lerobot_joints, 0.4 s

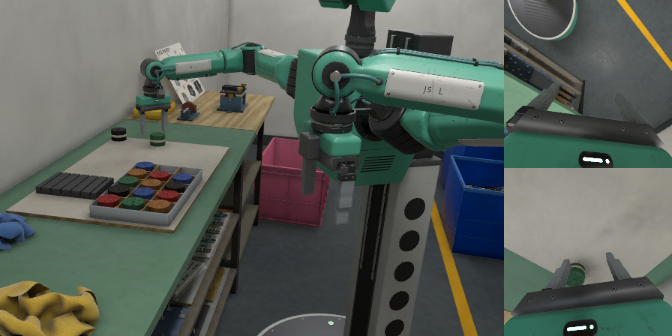R joints 98 88 -103 97 -90 85 -100, 470 -615 92, -1 0 -100, 95 32 0, 70. L joints 31 108 -16 126 112 -94 30, 356 465 268, 0 0 -100, 0 100 0, 110. Torso joints 573. Base. Camera 726 1153 594, -32 -89 -34, -95 32 5
{"right_j1.pos": 97.7, "right_j2.pos": 88.4, "right_j3.pos": -102.5, "right_j4.pos": 96.7, "right_j5.pos": -90.1, "right_j6.pos": 85.3, "right_j7.pos": -100.2, "right_grip.pos": 64, "left_j1.pos": 31.3, "left_j2.pos": 108.1, "left_j3.pos": -15.8, "left_j4.pos": 126.1, "left_j5.pos": 112.4, "left_j6.pos": -93.9, "left_j7.pos": 29.6, "left_grip.pos": 100, "t1.pos": 572.8, "forward.pos": 0.0, "left.pos": 0.0, "turn_left.pos": 0.0}

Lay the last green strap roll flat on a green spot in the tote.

{"right_j1.pos": 95.8, "right_j2.pos": 91.5, "right_j3.pos": -100.9, "right_j4.pos": 88.7, "right_j5.pos": -90.0, "right_j6.pos": 85.1, "right_j7.pos": -111.2, "right_grip.pos": 64, "left_j1.pos": 31.2, "left_j2.pos": 108.0, "left_j3.pos": -15.8, "left_j4.pos": 126.1, "left_j5.pos": 112.3, "left_j6.pos": -93.9, "left_j7.pos": 29.6, "left_grip.pos": 100, "t1.pos": 572.7, "forward.pos": -0.1, "left.pos": -0.2, "turn_left.pos": 0.0}
